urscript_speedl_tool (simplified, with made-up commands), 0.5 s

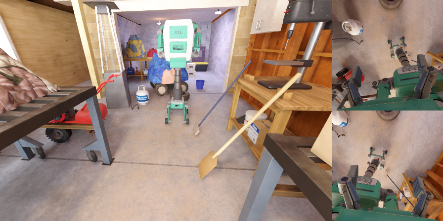R 423 -114 2864, 0 100 0, 100 0 -9, 116. L 57 -126 2901, 0 100 0, 100 0 -9, 116. Base. Camera 1344, -1 43 90, 100 2 0

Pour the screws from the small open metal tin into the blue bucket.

right: speedl(in_tool([0.000, 0.001, 0.000, 0.00, 0.00, 0.00]), a=5)
right: rq_move(0)
left: speedl(in_tool([0.000, 0.001, 0.000, 0.00, 0.00, 0.00]), a=5)
left: rq_move(0)
set_base([0.152, -0.197, 0.084])
